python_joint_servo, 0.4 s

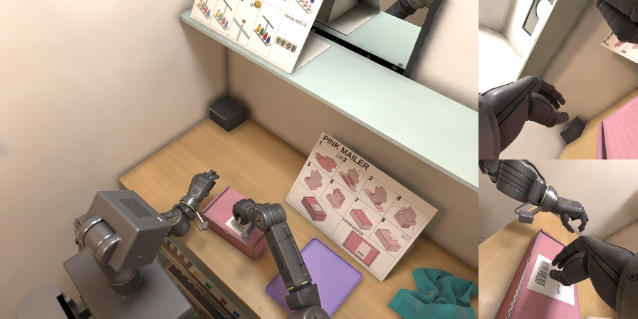R joints 62 20 -65 102 77 -64 -15, 447 94 968, 1 14 -99, 6 99 14, 9, tips 12 30 104, 17 50 106, 2 54 107, -11 54 103, -24 55 93. L joints -9 35 -22 137 -57 -61 66, 471 257 994, 80 33 -50, -49 -12 -86, 14, tips 13 -26 105, 20 -53 105, 5 -53 105, -9 -34 55, -18 -33 50. Torso joints 720. Base. Camera 21 -404 2052, 42 49 -77, 76 -65 0
right.servo_j([1.080, 0.341, -1.135, 1.775, 1.339, -1.125, -0.258])
right.gripper.move(0.009)
right.move_thumb(0.012, 0.030, 0.104)
right.move_index(0.017, 0.050, 0.106)
right.move_middle(0.002, 0.054, 0.107)
right.move_ring(-0.011, 0.054, 0.103)
right.move_little(-0.024, 0.055, 0.093)
left.servo_j([-0.153, 0.604, -0.383, 2.394, -0.996, -1.069, 1.153])
left.gripper.move(0.014)
left.move_thumb(0.013, -0.026, 0.105)
left.move_index(0.020, -0.053, 0.105)
left.move_middle(0.005, -0.053, 0.105)
left.move_ring(-0.009, -0.034, 0.055)
left.move_little(-0.018, -0.033, 0.050)
torso.move(0.720)
base.move(0.000, 0.000, 0.000)

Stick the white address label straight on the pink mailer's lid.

right.servo_j([1.203, 0.505, -1.087, 1.866, 1.538, -1.180, -0.273])
right.gripper.move(0.041)
right.move_thumb(0.012, 0.013, 0.104)
right.move_index(0.018, 0.065, 0.106)
right.move_middle(0.003, 0.066, 0.106)
right.move_ring(-0.011, 0.067, 0.102)
right.move_little(-0.024, 0.067, 0.092)
left.servo_j([-0.155, 0.604, -0.382, 2.392, -0.997, -1.067, 1.158])
left.gripper.move(0.013)
left.move_thumb(0.013, -0.026, 0.104)
left.move_index(0.020, -0.052, 0.105)
left.move_middle(0.005, -0.052, 0.105)
